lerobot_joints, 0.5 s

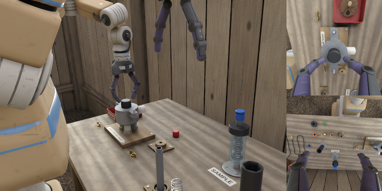R joints 154 14 -123 99 -69 58 77, 344 -177 1216, 0 0 -100, 0 100 0, 126, tips 0 -74 146, 0 74 147. L joints 115 28 -120 101 -67 17 -16, 404 239 980, 0 -1 -100, 100 4 0, 47, tips 0 32 146, 0 -31 147. Torso joints 539. Base. Camera 37 -594 1296, 44 83 -33, 87 -49 -6
{"right_j1.pos": 154.3, "right_j2.pos": 13.8, "right_j3.pos": -123.0, "right_j4.pos": 98.6, "right_j5.pos": -68.8, "right_j6.pos": 58.1, "right_j7.pos": 77.2, "right_grip.pos": 100, "right_thumb_x.pos": 0.0, "right_thumb_y.pos": -74.4, "right_thumb_z.pos": 146.1, "right_index_x.pos": 0.0, "right_index_y.pos": 73.7, "right_index_z.pos": 146.7, "left_j1.pos": 114.6, "left_j2.pos": 27.6, "left_j3.pos": -120.2, "left_j4.pos": 101.4, "left_j5.pos": -67.1, "left_j6.pos": 16.9, "left_j7.pos": -15.8, "left_grip.pos": 37, "left_thumb_x.pos": 0.0, "left_thumb_y.pos": 32.0, "left_thumb_z.pos": 145.5, "left_index_x.pos": 0.0, "left_index_y.pos": -31.3, "left_index_z.pos": 146.6, "t1.pos": 539.1, "forward.pos": 0.0, "left.pos": 0.0, "turn_left.pos": 0.0}

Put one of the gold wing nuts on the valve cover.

{"right_j1.pos": 154.2, "right_j2.pos": 13.8, "right_j3.pos": -123.1, "right_j4.pos": 98.5, "right_j5.pos": -68.8, "right_j6.pos": 58.1, "right_j7.pos": 77.1, "right_grip.pos": 100, "right_thumb_x.pos": 0.0, "right_thumb_y.pos": -74.4, "right_thumb_z.pos": 146.1, "right_index_x.pos": 0.0, "right_index_y.pos": 73.6, "right_index_z.pos": 146.8, "left_j1.pos": 112.9, "left_j2.pos": 18.1, "left_j3.pos": -113.4, "left_j4.pos": 104.9, "left_j5.pos": -68.4, "left_j6.pos": 16.1, "left_j7.pos": -0.8, "left_grip.pos": 38, "left_thumb_x.pos": 0.0, "left_thumb_y.pos": 32.7, "left_thumb_z.pos": 145.5, "left_index_x.pos": 0.0, "left_index_y.pos": -31.9, "left_index_z.pos": 146.7, "t1.pos": 539.0, "forward.pos": 0.0, "left.pos": 0.0, "turn_left.pos": 0.0}
